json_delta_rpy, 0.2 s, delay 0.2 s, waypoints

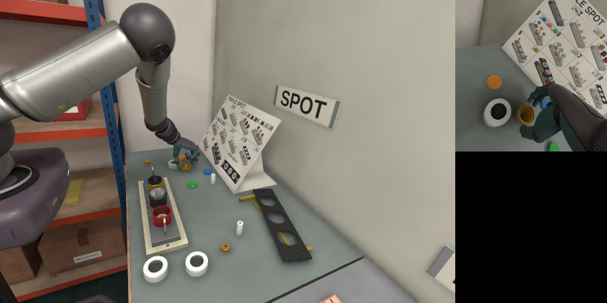R 504 290 39, 2 1 -100, 97 25 2, 48, tips 15 15 124, 24 78 125, 6 78 125, -10 40 66, -22 39 59. Base. Camera 320 -479 472, 40 81 -43, 91 -40 7

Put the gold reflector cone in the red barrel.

{"arm": {"position": {"x": -0.1, "y": 0.0, "z": -6.0}, "rotation": {"roll": 0.1, "pitch": -0.2, "yaw": 0.1}, "grip": 0.41, "thumb": {"thumb_x": 0.0, "thumb_y": 4.3, "thumb_z": 0.0}, "index": {"index_x": 0.0, "index_y": -4.8, "index_z": 0.0}, "middle": {"middle_x": 0.0, "middle_y": -4.8, "middle_z": 0.0}, "ring": {"ring_x": 0.0, "ring_y": -0.1, "ring_z": -0.1}, "little": {"little_x": 0.4, "little_y": 0.1, "little_z": -0.5}}, "base": {"forward": 0.5, "left": 0.0, "turn_left": 0.0}}
